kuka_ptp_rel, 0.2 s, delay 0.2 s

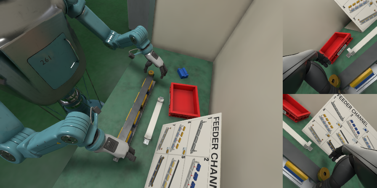R joints 34 21 -18 108 16 -92 23, 542 -225 98, 0 0 -100, 100 0 0, 79, tips 15 0 124, 21 94 125, 4 94 125. L joints 35 19 -19 108 15 -92 24, 543 210 97, 0 -1 -100, -100 0 0, 84, tips 15 5 124, 21 -93 125, 4 -94 125. Torso joints 312. Base. Camera 637 -288 634, -17 53 -83, 94 35 3

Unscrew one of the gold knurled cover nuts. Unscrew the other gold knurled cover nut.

R: PTP_REL {A1 2.84, A2 -0.54, A3 -0.08, A4 -5.29, A5 0.47, A6 2.16, A7 -1.61}
R: GRIP(79.6)
L: PTP_REL {A1 3.25, A2 -1.57, A3 -1.23, A4 -5.29, A5 -0.84, A6 1.55, A7 -0.69}
L: GRIP(80.2)
